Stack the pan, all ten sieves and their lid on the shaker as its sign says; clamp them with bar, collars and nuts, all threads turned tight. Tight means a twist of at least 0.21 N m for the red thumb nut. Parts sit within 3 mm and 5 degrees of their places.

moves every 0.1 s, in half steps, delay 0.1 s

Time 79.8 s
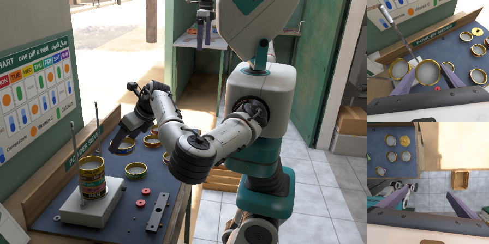C525 R524578639500600500532500595128e591545633 L450629482451582529550500587082e507584392

L479492432500470500500
L477496433500472500500
L471496442498476500500
L461498457498480500500
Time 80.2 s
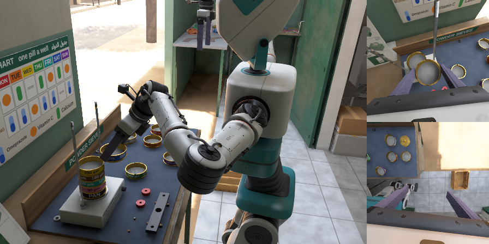C525 R524578639500600500532500595128e591545633 L445627469446582519532499595082e512587389

L450500473500484500500
L445502487500488502500
L445502499500492502500e475478516
L450502506500494500500
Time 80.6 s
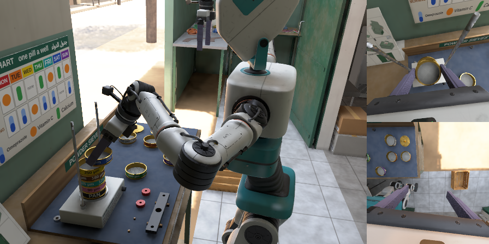C525 R524578639500600500532500595128e591545633 L434627462444582511519500598082e510586390

L463500506
hold
L498498500500500502500
hold
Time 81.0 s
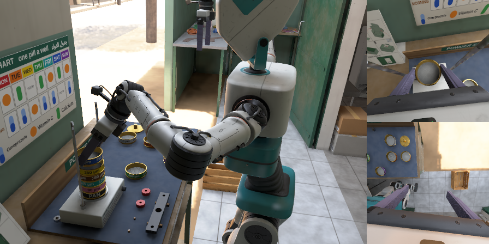C525 R524578639500600500532500595128e591545633 L427628463444582510517500599082e505583393

hold
L500500502
hold
L502508500
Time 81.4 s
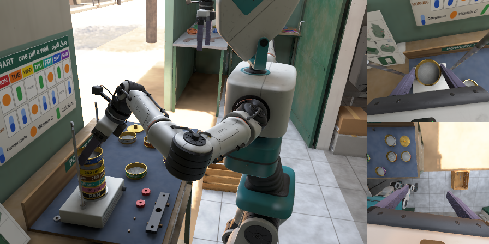C525 R524578639500600500532500595128e591545633 L428628463443582510517500599082e505583393

L502516500
L502520500
L500518500
L500510500
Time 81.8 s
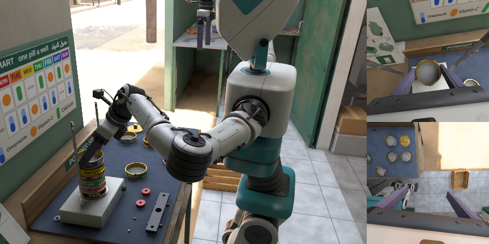C525 R524578639500600500532500595128e591545633 L428631463443582510517500599082e505583393

hold
hold
L500500500500500500510
hold
hold
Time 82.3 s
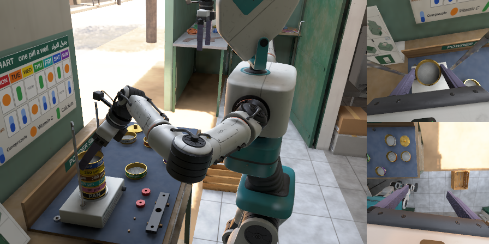C525 R524578639500600500532500595128e591545633 L428632463443582510517500599082e506584393

hold
L508492499
L521472495
L534462493
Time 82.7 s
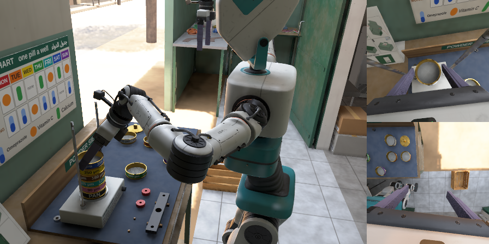C525 R524578639500600500532500595128e591545633 L429630463444582510517500599092e506584393

L542466493500502500500
L549478496500506500500
L553488501500510500500
L548496514500514500500
